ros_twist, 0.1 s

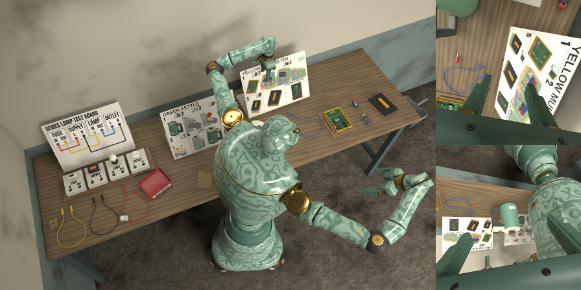R 395 -318 394, -25 65 -72, -93 -37 0, 110. L 398 459 352, 0 -1 -100, 18 98 -1, 50. Base. Camera -500 -584 1862, 25 45 -85, 85 -53 -3

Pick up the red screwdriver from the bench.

right_twist: {linear: {x: 0.000, y: 0.000, z: 0.000}, angular: {x: 0.00, y: 0.00, z: 0.00}}
right_gripper: {position: 0.110}
left_twist: {linear: {x: -0.180, y: 0.194, z: -0.033}, angular: {x: 0.01, y: -0.01, z: -0.09}}
left_gripper: {position: 0.050}
cmd_vel: {linear: {x: 0.000, y: 0.000}, angular: {z: 0.00}}
